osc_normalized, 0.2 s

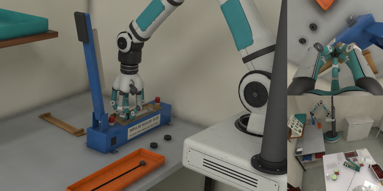R 553 -9 899, 0 0 -100, 100 -4 0, 20, tips 0 -18 145, 18 -6 145, 11 14 145, -10 14 145, -18 -6 146. Base. Camera -454 1107 1498, 61 -72 -33, -75 -66 5

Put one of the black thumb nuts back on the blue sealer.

[0.000, 0.000, 0.003, -0.003, 0.002, -0.622, 0.74, 0.000, -0.024, 0.010, 0.025, -0.009, 0.013, 0.026, 0.024, 0.016, -0.018, 0.027, 0.016, -0.041, -0.005, 0.017, 0.000, 0.000, 0.000]
